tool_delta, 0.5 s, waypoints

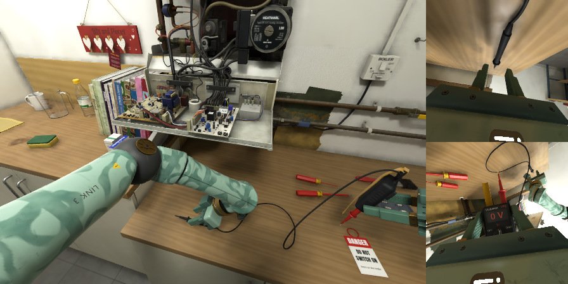R 391 373 281, -64 47 60, -72 -11 -68, 62. L -62 549 362, -68 71 19, -28 -1 -96, 37. Base. Head 16 34. Camera 596, 0 57 82, 100 0 0

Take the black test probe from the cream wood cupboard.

R500500500500500500490 L523497519500501499500 B500500500
